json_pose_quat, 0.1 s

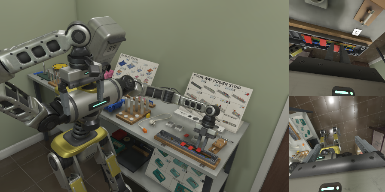R 282 -192 471, 0 0 -100, 0 -100 0, 110. L 463 381 53, 2 -34 -94, 100 4 0, 19. Base. Camera 775 -522 793, -55 70 -45, 77 64 5
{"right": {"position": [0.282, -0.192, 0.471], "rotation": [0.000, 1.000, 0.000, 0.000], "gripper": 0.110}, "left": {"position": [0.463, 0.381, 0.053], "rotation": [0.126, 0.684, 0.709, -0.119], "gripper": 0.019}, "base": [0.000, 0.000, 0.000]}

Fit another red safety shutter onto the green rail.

{"left": {"position": [0.463, 0.381, 0.048], "gripper": 0.000}}
